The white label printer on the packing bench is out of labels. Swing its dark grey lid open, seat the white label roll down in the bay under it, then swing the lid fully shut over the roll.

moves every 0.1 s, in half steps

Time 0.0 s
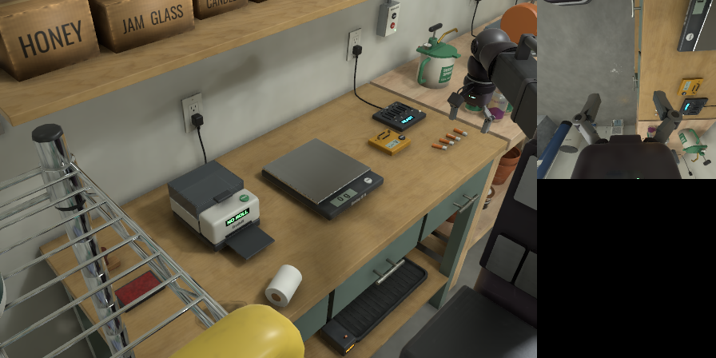C538 R617649489500600500433500575070e617600464

R500500500500500500494
R489500499501494498500
R472500498503486497500
R453500495507478494500
R434498494510470491500
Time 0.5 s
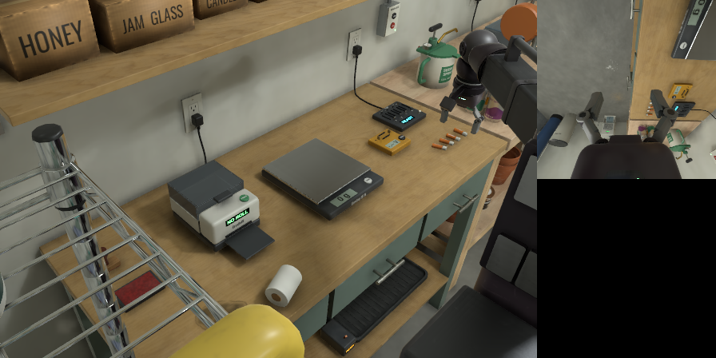C538 R610649489503600503425500566064e612600463

R422498495514466490500
R416496497514464490500
R414496498512464492500
R411496501515464494500
R407494502515464496500
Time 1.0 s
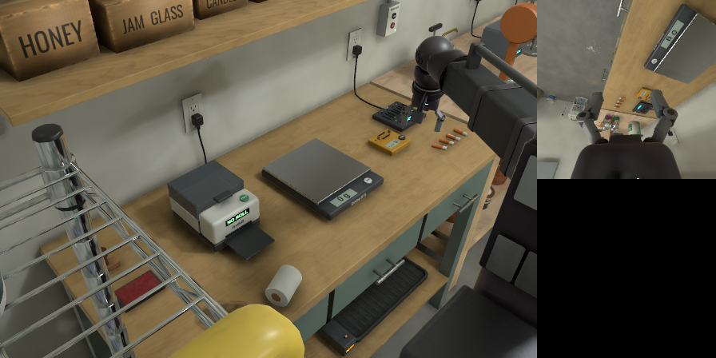C538 R586648488508598519407500537064e590600455

R404494500515464496500
R400494499515466496500
R396492501516464498500
R394492499515464500500
R392490500515464500500
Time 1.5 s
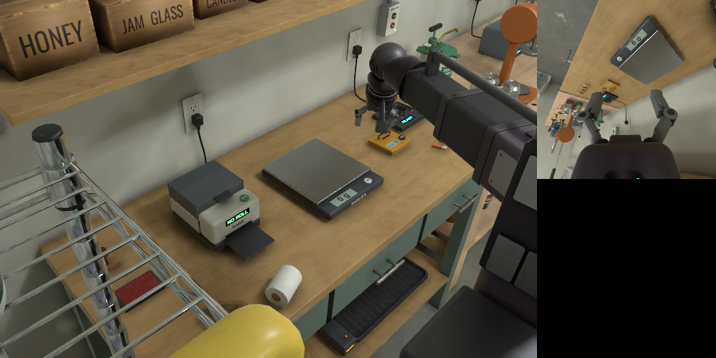C538 R558646488502594534400500505064e569600449

R391490498515466500500
R389490496515466502500
R390490494515468502500
R390488492514468504500
R391488490514468504500
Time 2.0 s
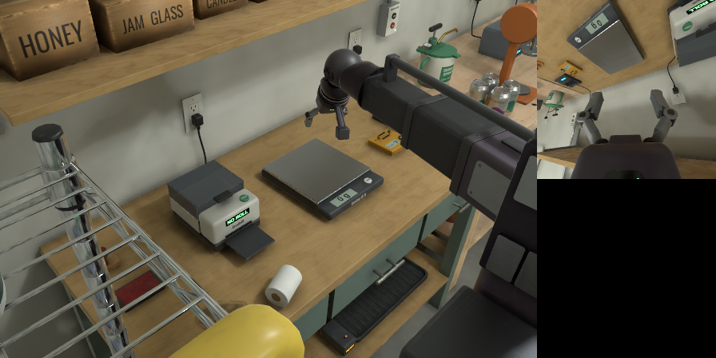C538 R528643486488588545403500474064e548600443

R388488488514468504500
R390488486512470505500
R391488483510470507500
R393488481510470507500
R392486479510470507500
